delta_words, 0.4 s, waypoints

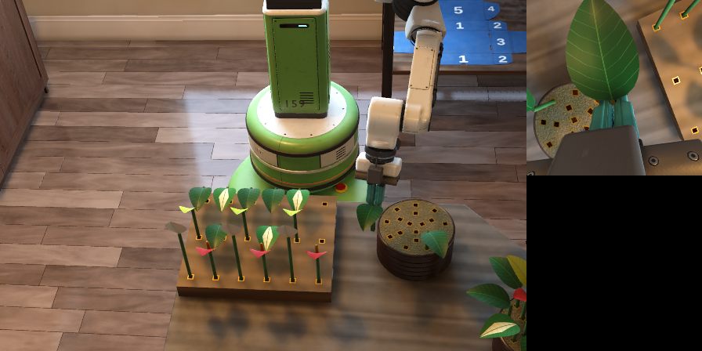R 142 1388 1266, -12 93 -36, -95 0 32, 7. Base. Camera 2351, -6 71 71, 100 8 0

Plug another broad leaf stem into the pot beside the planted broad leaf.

R right 75 down 1 near 29 tipnear 1 cw 8 close 7 B500500500
